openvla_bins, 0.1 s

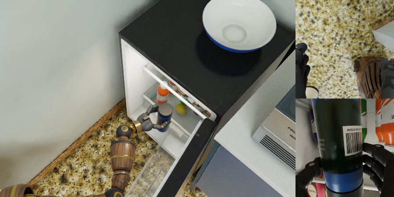R 76 84 1734, 82 -34 45, -53 -76 39, 67, tips 0 -47 145, 23 37 146, 0 37 146, -23 38 147. L -1102 204 1338, -2 46 89, 98 -16 10, 126, tips 0 76 145, 23 -74 147, 0 -74 147, -23 -74 147. Camera 1751, 2 -47 -88

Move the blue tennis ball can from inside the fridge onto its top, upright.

109 128 124 128 130 131 106 128 128 128 128 128 128 128 128 128 128 128 128 128 128 128 128 128 128 255 128 128 128 128 128 128 128 128 128 128 128 128
